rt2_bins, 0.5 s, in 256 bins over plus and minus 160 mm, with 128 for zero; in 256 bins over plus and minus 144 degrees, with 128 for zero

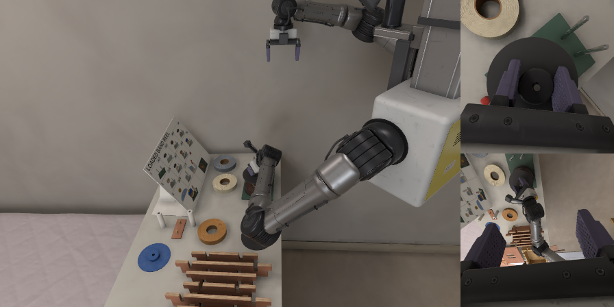R 546 29 574, 0 7 -100, -66 -75 -5, 94. L 549 197 122, 63 -3 -78, -5 -100 0, 43. Base. Camera -307 816 987, 70 -41 -59, -57 -81 -12

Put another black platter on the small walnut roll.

0 128 128 128 128 128 128 0 128 128 96 128 128 128 177 128 128 128
